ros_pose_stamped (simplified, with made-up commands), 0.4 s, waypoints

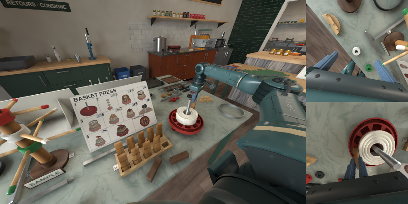R 452 -561 159, 1 0 -100, -31 95 0, 11. L 339 399 254, 0 0 -100, 68 -74 0, 110. Base. Camera 105 -45 530, 71 -42 -57, -51 -86 0
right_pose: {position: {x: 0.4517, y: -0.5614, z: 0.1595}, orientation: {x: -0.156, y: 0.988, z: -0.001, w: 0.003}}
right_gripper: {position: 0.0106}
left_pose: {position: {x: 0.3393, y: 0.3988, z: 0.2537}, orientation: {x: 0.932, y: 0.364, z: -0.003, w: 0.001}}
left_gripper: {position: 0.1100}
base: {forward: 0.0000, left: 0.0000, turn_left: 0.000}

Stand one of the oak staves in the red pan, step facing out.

right_pose: {position: {x: 0.4510, y: -0.5604, z: 0.1496}, orientation: {x: -0.156, y: 0.988, z: -0.001, w: -0.003}}
right_gripper: {position: 0.0001}
left_pose: {position: {x: 0.3396, y: 0.3986, z: 0.2540}, orientation: {x: 0.932, y: 0.364, z: -0.003, w: 0.001}}
base: {forward: -0.0002, left: -0.0001, turn_left: 0.000}
